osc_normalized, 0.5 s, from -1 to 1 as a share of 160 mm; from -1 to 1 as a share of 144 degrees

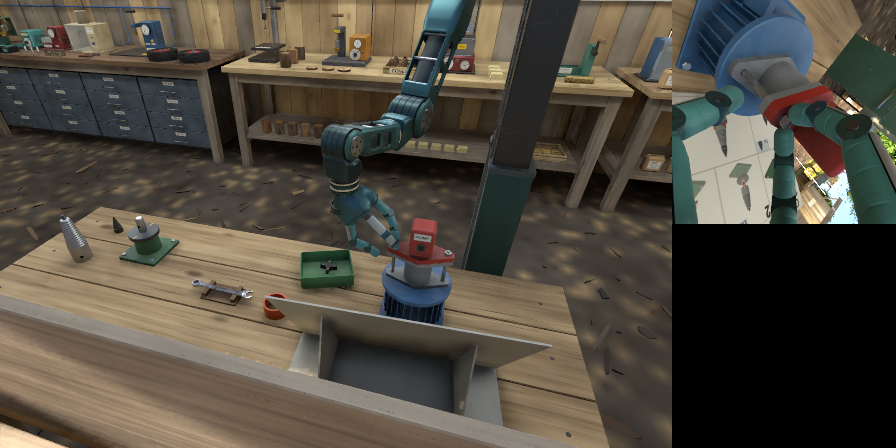R 117 416 204, -68 -9 -72, -72 -10 69, 34, tips 0 -46 153, 12 7 153, -14 8 154. Base. Camera 2 1066 692, 29 -78 -56, -94 -34 -1

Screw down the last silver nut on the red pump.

[-0.010, -0.038, 0.002, 0.001, 0.002, -0.283, 0.75, 0.000, 0.000, 0.000, 0.000, 0.000, 0.000, 0.012, -0.006, -0.005, 0.000, 0.000, 0.000]
